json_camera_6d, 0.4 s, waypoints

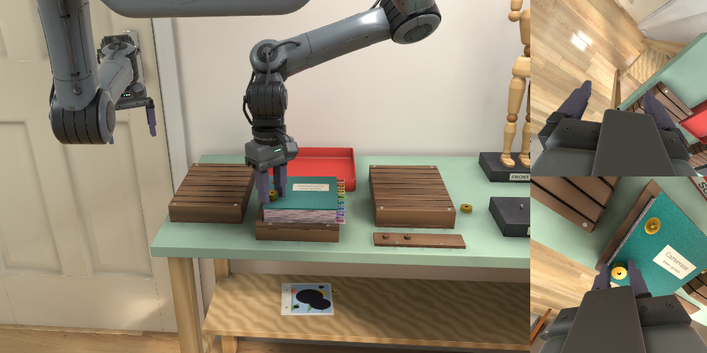R 14 36 1122, 5 90 43, 79 -30 54, 34. L -333 -106 1316, 4 90 43, 92 -20 34, 94. Base. Camera 599, -4 -90 -43
{"right": {"position": [0.014, 0.036, 1.122], "rotation": [-0.615, -0.314, 0.723, 0.787, -0.298, 0.540], "gripper": 0.034}, "left": {"position": [-0.333, -0.106, 1.316], "rotation": [-0.390, -0.378, 0.839, 0.920, -0.201, 0.337], "gripper": 0.094}, "base": [0.000, 0.000, 0.000]}

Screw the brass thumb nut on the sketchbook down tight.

{"right": {"position": [0.015, 0.036, 1.122], "rotation": [-0.998, 0.062, -0.031, -0.055, -0.427, 0.903], "gripper": 0.034}, "left": {"position": [-0.333, -0.106, 1.316], "rotation": [-0.390, -0.378, 0.839, 0.920, -0.201, 0.337], "gripper": 0.094}, "base": [0.000, 0.000, 0.000]}
